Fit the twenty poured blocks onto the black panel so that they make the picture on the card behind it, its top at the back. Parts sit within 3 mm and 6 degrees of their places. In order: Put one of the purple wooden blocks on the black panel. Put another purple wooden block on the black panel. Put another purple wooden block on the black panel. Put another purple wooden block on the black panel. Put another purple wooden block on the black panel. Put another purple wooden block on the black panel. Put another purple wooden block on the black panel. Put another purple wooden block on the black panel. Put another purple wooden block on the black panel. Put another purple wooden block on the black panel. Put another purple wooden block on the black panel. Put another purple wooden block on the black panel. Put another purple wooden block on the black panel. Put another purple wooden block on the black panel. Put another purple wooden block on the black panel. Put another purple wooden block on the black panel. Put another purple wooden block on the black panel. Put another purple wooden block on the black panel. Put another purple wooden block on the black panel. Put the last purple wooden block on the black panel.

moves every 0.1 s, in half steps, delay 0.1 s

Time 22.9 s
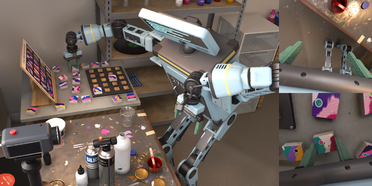C536 R406760663500600500416500445045e481689670 L562712480500600500440500580110e628630451

R500498500
R500478500
R504456501500504500500
R521454502500516500500
R544468501500534500500
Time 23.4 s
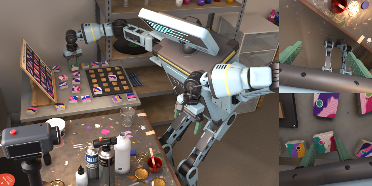C536 R407755663500600500415500447045e484688673 L562712480500600500440500580110e628630451

R576482504500558500500
R604488506500578500500e592500568
R621490507500588500500e606506566
R626492507498592499500e611504556
